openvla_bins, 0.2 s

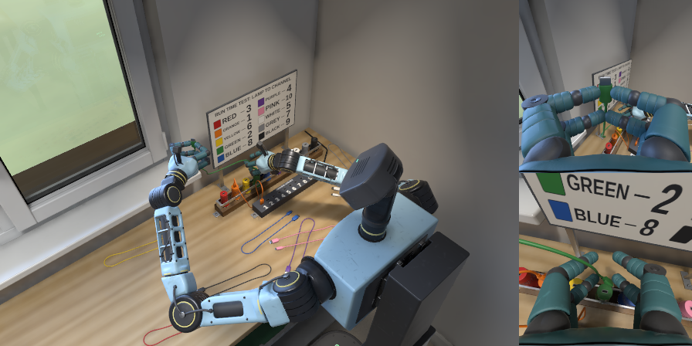R -29 -41 1679, -60 -1 80, 64 -61 47, 18, tips 18 -17 131, 19 17 131, -19 17 131, -19 -17 131. L -193 -84 1314, 27 -68 68, 96 18 -21, 10, tips 19 13 108, 19 -13 108, -19 -7 109, -19 7 109. Base. Camera 1294, -2 -71 -70

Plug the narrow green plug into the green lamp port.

128 128 128 128 128 128 48 128 124 128 128 132 128 128 132 128 128 124 128 128 128 128 128 128 128 0 128 128 128 128 128 128 128 128 128 128 128 128 128 128 128
